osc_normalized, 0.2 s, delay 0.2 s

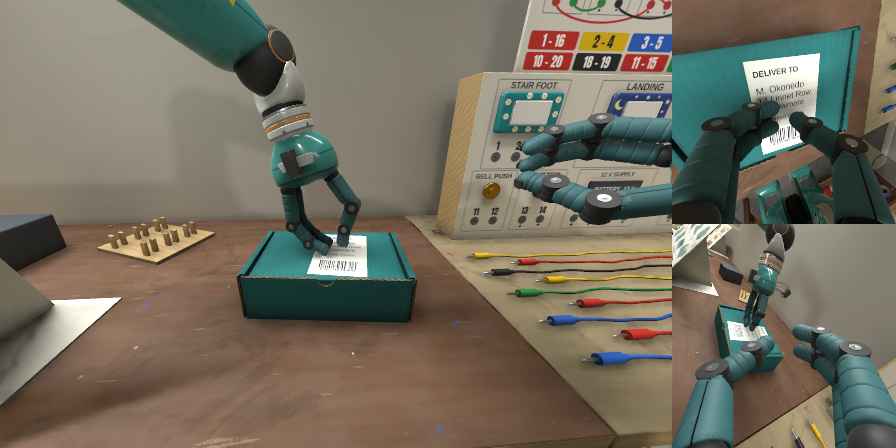R 442 -195 1041, 58 81 -9, 72 -45 53, 18, tips 0 -18 146, 12 17 147, -12 17 147. L 521 6 927, -7 -33 -94, -22 -91 34, 10, tips 0 14 145, 12 -13 146, -12 -13 147. Base. Head 0 22. Camera 201 0 1080, 93 0 -37, 0 -100 0

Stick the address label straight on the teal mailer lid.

[0.000, 0.000, 0.000, 0.000, 0.000, 0.000, 0.70, 0.000, 0.000, 0.000, 0.000, 0.000, 0.000, 0.000, 0.000, 0.000, -0.101, 0.008, -0.066, 0.000, 0.000, 0.000, 0.83, 0.000, 0.000, 0.000, 0.000, 0.000, 0.000, 0.000, 0.000, 0.000, 0.000, 0.000, 0.000, 0.000, 0.000]
